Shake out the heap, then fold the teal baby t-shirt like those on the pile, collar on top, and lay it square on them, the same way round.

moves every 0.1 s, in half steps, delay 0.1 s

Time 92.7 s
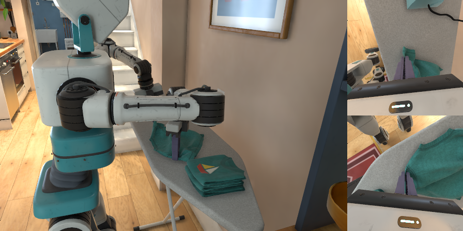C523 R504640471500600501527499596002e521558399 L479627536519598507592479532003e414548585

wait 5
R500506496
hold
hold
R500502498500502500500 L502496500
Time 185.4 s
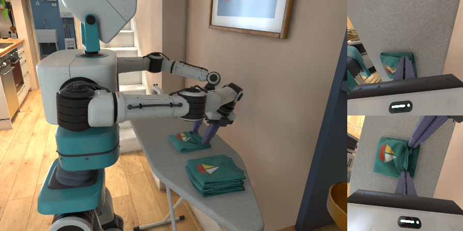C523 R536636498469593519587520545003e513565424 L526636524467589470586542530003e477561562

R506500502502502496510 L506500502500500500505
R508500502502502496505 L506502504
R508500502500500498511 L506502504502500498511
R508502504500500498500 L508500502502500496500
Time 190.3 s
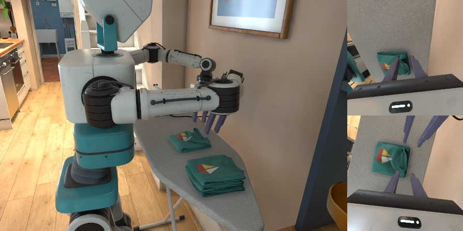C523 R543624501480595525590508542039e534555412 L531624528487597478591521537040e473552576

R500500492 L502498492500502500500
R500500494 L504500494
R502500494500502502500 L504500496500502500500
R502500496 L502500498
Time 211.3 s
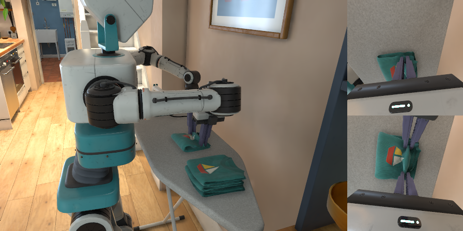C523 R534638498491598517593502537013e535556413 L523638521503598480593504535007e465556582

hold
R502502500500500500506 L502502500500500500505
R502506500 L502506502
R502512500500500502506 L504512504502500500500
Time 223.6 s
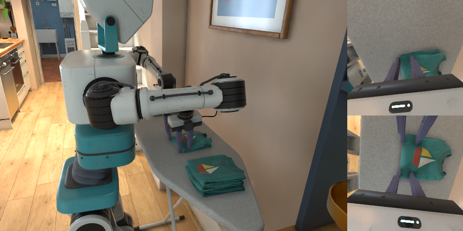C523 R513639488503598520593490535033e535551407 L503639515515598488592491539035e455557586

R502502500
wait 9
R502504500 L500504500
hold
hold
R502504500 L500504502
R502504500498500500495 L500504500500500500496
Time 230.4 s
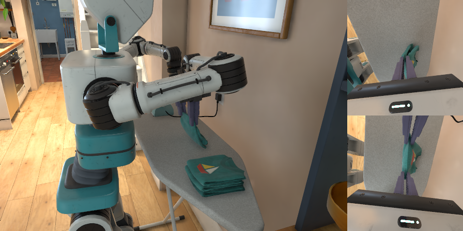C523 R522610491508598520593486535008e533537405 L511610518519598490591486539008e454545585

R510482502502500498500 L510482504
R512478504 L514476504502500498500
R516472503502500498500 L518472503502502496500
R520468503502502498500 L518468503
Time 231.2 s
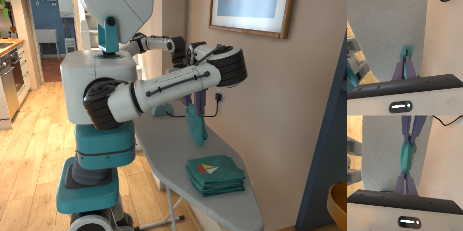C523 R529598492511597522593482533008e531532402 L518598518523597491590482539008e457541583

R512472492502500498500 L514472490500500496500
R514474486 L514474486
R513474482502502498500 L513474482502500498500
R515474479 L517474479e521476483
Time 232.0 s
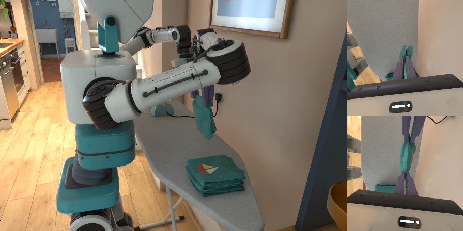C523 R536586483514596524593479531008e530528392 L526586510526596492590479538008e466533576

R523484469500502498500 L523484471500500498500
R523488469 L523488471
R521492469500500498500 L523490469502500498500
R521494467500502498500 L523494465502500496500
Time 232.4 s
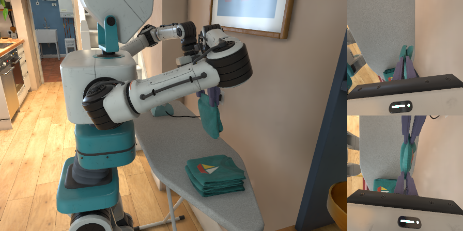C523 R541584476515596524593478530008e530529386 L531584503527596492590478538008e472530571

R523496461500502498500 L523494461
R523496457 L523496459500502498500e527484467
R521496455500500498500 L523496455
R520496453502502498500 L520496453
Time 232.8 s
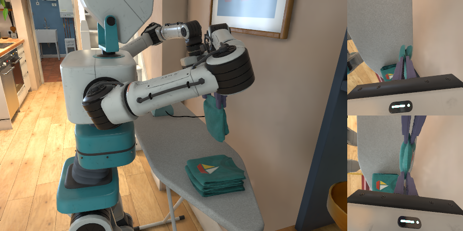C523 R545583467516596524593477529008e528530377 L536582494528596493590476537008e479527563

R520496451 L520496451500500498500
R520496451 L522496451
R520498451 L520496451500500498500
R518498451500502498500e483504461 L518498453
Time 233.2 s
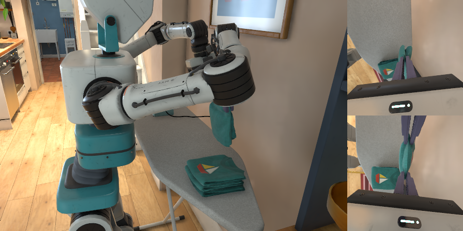C523 R551582455517595525593476528008e526533367 L541582482529595493590476537008e485526554

R516498453 L519498455500502498500
R517498457 L517498457e517490461
R517498461 L515498461500500496500
R515500465500500498500 L515500465
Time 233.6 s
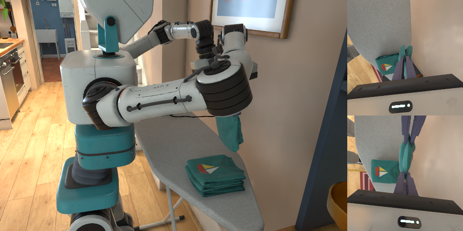C523 R554582447518595525593475528008e522535359 L544581474530595493590475536008e490524545

R513500470 L515500467
R511502470 L513500470
R511504470 L511502472
R511504470500502498500 L511504470500500498500
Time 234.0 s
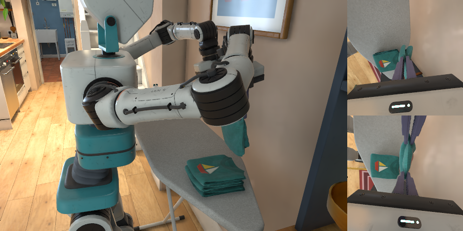C523 R557582439519595525593474528008e520537354 L547582466531595493589474537008e493524539

R511506472 L511506470
R511506472500500498500 L511508474
R511506474 L511508476
R509506478 L509506478502500498500
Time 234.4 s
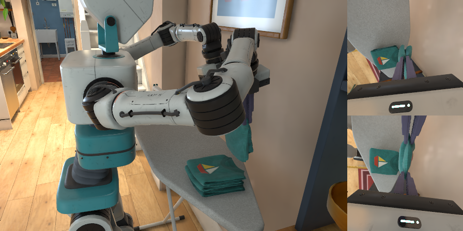C523 R559583434520595525592473527008e517539350 L549583461531595493589474537008e495525533

R507506480 L507504482
R507506484 L505504484500500498500
R506504490 L504504488
R504502494 L502502492
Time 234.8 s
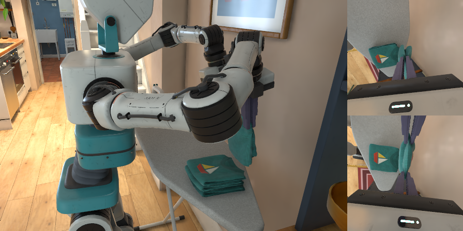C523 R560585430520595525592473527008e516541348 L551584457532595493589473537008e496526529

hold
hold
hold
hold
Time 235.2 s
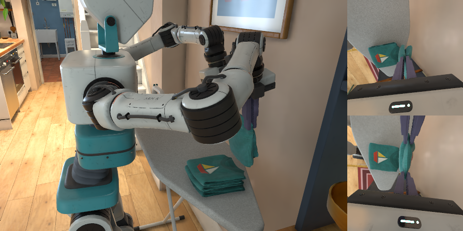C523 R560585430520595525592473527008e516541348 L551584457532595493589473537008e496526528

hold
hold
hold
hold
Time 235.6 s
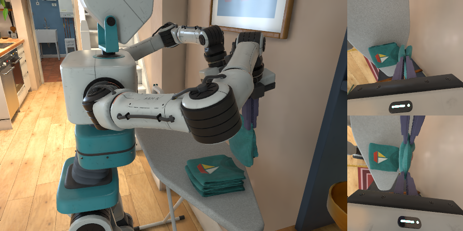C523 R560585430520595525592473527008e516541348 L551584457532595493589473537008e496526529

hold
hold
hold
hold
hold
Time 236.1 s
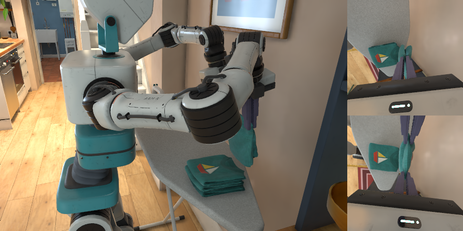C523 R560585430520595525592473527008e516541348 L551584457532595493589472537008e496526529

R498502498 L498504500
R494506496 L496506498e498494498
R492510496 L492512496
R488514494 L488514492
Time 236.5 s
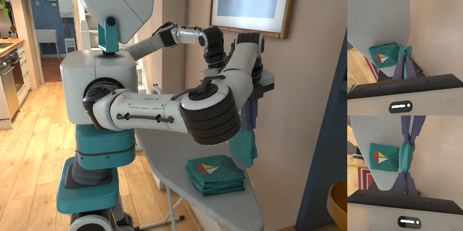C523 R559586429520595525592473527008e515542347 L549586456532594493589472537008e496525529

R484518493500500498500 L486520494
R484520493 L484522493
R482522491 L482522493
R480522491 L482522491500502502500
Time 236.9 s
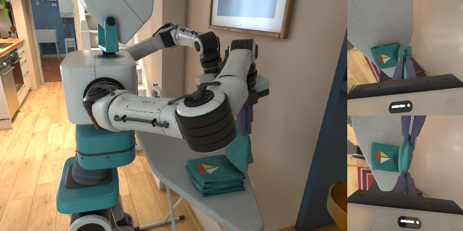C523 R555591427521595525592472527008e513544344 L546591454532595493589472536008e497526529

R480518493e485502484 L482520491
R482516493 L480518493
R482514493 L480516493
R482514493 L482514493
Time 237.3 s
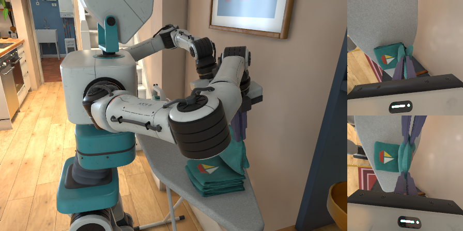C523 R551594426521595525592472527008e510545341 L542594453531595493589473536008e497527529

R482514493 L482512493
R480512493 L482512495
R480510493 L480512493
R480510493 L480512493
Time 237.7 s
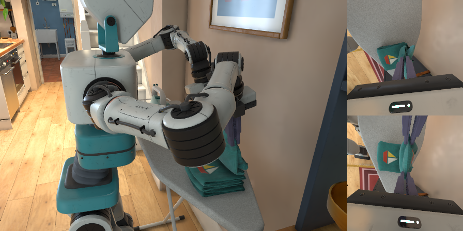C523 R547597424521595525592472527008e507547338 L538597451531595493589473536008e497528528

R480514493 L478512493
R480514495 L480512493
R482514493 L480514493e498494494
R482516493 L480516495
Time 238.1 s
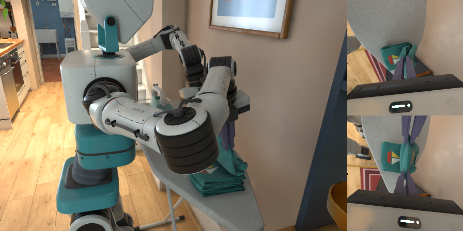C523 R542600423521595525592472527008e505548336 L533600450531595493589473536008e497528527

R480518493 L480518493
R480520493500500502500 L482518493
R480520493 L480520495500500502500
R482520493 L480520495
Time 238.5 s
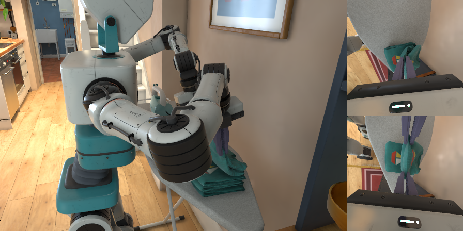C523 R537604421520595525592473527008e502550333 L528605448531595493590474536008e498528526

R482520495500500502500 L482520495
R484520495 L484520495500500502500
R486520494 L486520494
R488520494498500502500 L486520494498502502500
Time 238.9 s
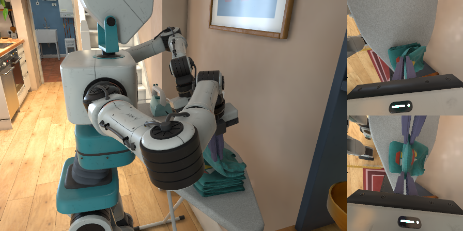C523 R534608420519595525593474527008e499552332 L525609447530595493590475536008e499530525

R488520496 L488522494
R488522496498500502500 L490522496500500502500
R488522496500500502500 L490520496500500502500
R490520496500500502500 L490520496498500502500
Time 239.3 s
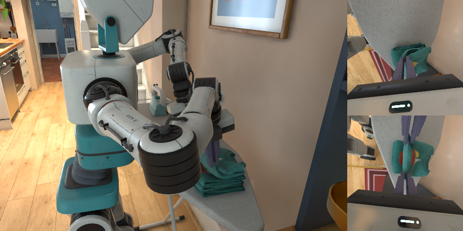C523 R532613419518595524593476528008e499554331 L523613446528596492590476536008e500532524

R492520496 L490520496
R494520496498500502500 L492520498500500502500
R492522496 L494522498500500502500
R494522498500498502500 L494522498500500502500
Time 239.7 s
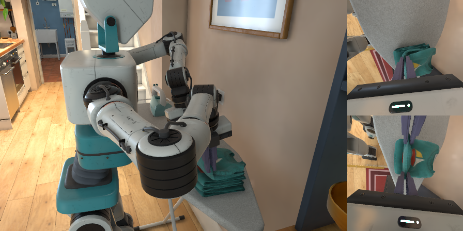C523 R530618418516596523593478528008e498555331 L521618445527596492591478536008e500535524

R496522498 L494522498500502502500e504508498
R496520498500500502500 L494520498498502502500e502506498
R496516500 L496516498
R498512500 L498512500
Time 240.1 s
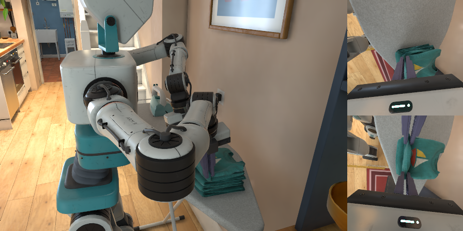C523 R529622418515596524593479529008e498556330 L520622445526596491591479535008e501536524

hold
hold
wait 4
R498504500498500502500 L500504500
R498506500 L500506500
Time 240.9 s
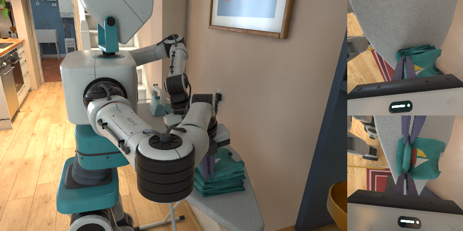C523 R529623418515596523594479528008e498556330 L519623445526596491591479535008e501537523

R500510500 L500508502500500502500
R500512500 L500510502
R500510500 L502510500
R500510500498500502505 L502510500502498502505
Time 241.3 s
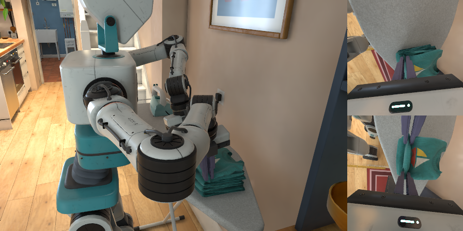C523 R529624418515596523593479529008e498556330 L519624445525596490591480535008e501537523

hold
hold
hold
hold
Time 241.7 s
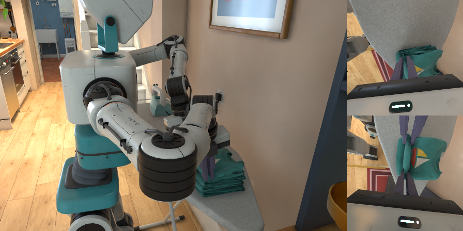C523 R529624418514596523594480529013e498556331 L519624445525596491591480536013e502538523

hold
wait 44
R500506498500500502507 L500508502500500500507
R498506498 L498508500
R496506498500500500514 L496508500500500502514
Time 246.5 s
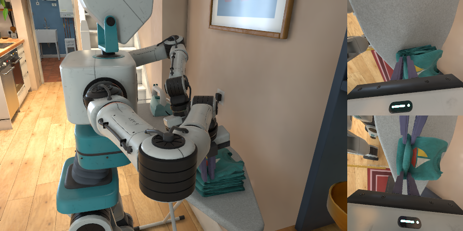C523 R529624418514596523594480529020e498556331 L519624445526596491591479536014e502537523

R494506496498500500500 L494508498
R494504496498500502507 L492508496500502504520
R492504496498500504500 L492506496
R492504496 L492506496498500504500
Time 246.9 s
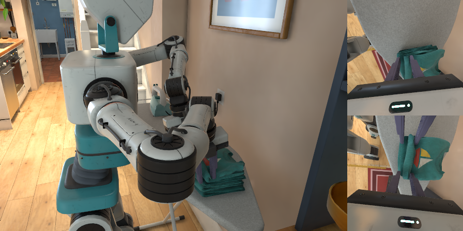C523 R527625417513597522594481529034e498557330 L518625445524597491591481535034e502538522

R492502496498500504500 L492504496
R492502496498498504503 L490502496498500504503
hold
R496498498500500502500 L496500498
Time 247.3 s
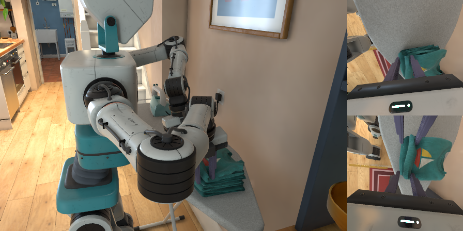C523 R526625417512597522594482530037e498557330 L517625444523597490592482536037e502538523

R496494498 L496494498500502502500
R498490500500500502500 L498490498
R502486500498500502500 L500488500500500502500
R504482500498500502500e506484506 L502484502498500502500
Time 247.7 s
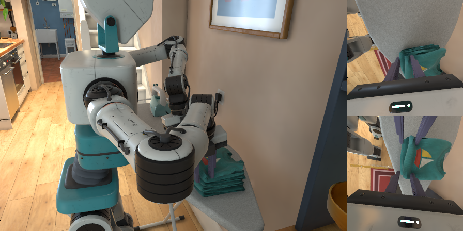C523 R526623417510597521594483530037e498556330 L516623444522597490592483535037e501538523

R504478502e504486502 L504478502498500502500
R504474502500500502500 L504472502500500502500
R504472500500498504500 L506470502500500502500
R506470500498498504503 L506470504498500502503
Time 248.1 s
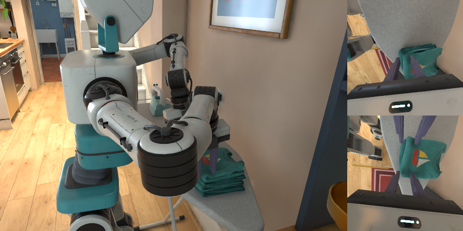C523 R527617417508597521594485530037e499554331 L517617444520597489592485535037e501535525

R506472502 L506472504
R506476502 L504476504500502502500
R504482500 L502482500
R504488500 L504490500500500502500
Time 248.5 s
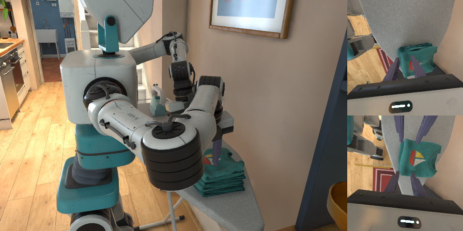C523 R528612417507598520594486531040e500552332 L518612445519598489593486535040e500534527

R502494502500500502500 L502496502
hold
hold
hold
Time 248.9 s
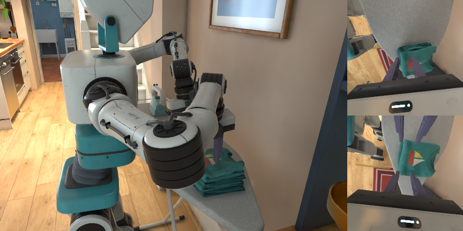C523 R528611417507598520594487531040e501552332 L518611445518598489593487535040e500534527

R504502502500500502504 L504502500500500502504
R508504504498500504508 L510504504498500504508
R514506506496500506500 L516506505498502508500
R520508509494498508504 L520506507498502510512
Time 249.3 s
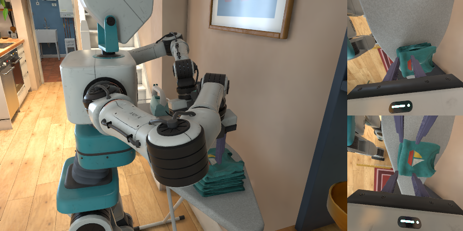C523 R530612418504598519595490531048e503551334 L520612446515598488593490534040e500536528

R524510509494498510500 L522508509496502510500e502514510
R524512509496498510504 L524510509496502510504
R520512509496498508500 L520510507498502508500
R516512507 L516512505498500506500
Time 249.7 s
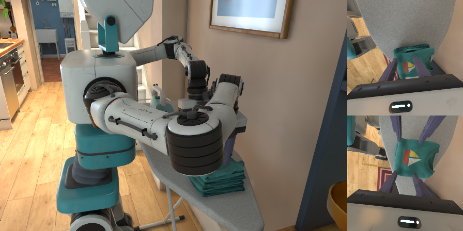C523 R535614420496599515594499533056e510550340 L525614448507599486594498533056e501540529

R512514506498500502500 L512514506
R508516504 L510516504500500500500
R508518502 L508518502
R508518502 L506518502
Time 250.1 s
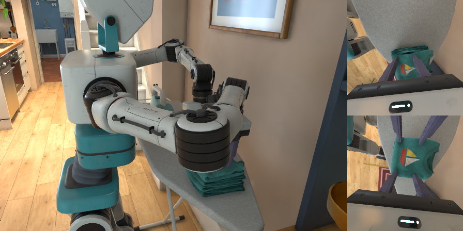C523 R538618421495599514594500533056e512551342 L528618449505599485594500533056e502542530

R504516502 L504516502
R502512500 L504512502
hold
hold
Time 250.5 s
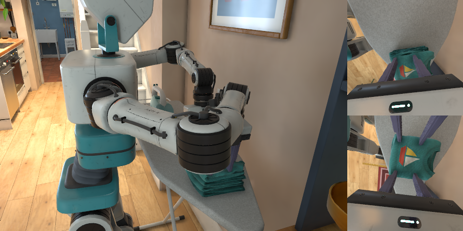C523 R538620421495599514594500533056e513552342 L528620449506599485594500533056e502544530

hold
R500500502
R500504502 L500504500
R500508500 L500510500
R500510500 L500512500
